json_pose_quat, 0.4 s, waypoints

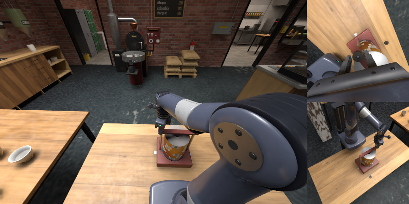R 380 118 309, -1 0 -100, 95 -32 -1, 41. Base. Camera 25 157 814, 77 2 -64, 3 -100 0
{"arm": {"position": [0.380, 0.118, 0.309], "rotation": [0.002, -0.812, -0.583, 0.006], "gripper": 0.041}, "base": [0.000, 0.000, 0.000]}

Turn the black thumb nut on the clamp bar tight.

{"arm": {"position": [0.380, 0.118, 0.310], "rotation": [0.006, -0.449, -0.893, 0.002]}}
